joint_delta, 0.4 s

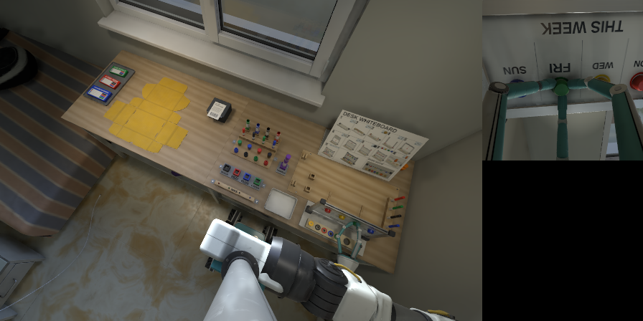R joints 26 82 -117 102 -90 -94 102, 317 -421 166, 100 5 3, -6 85 53, 19, tips 0 -18 199, 12 7 199, -14 7 199. Torso joints 422. Base. Camera 31 12 1176, 33 16 -93, 42 -91 -1

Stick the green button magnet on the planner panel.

R495500497500498493500485t500516496i481487491m521488492 B500500500
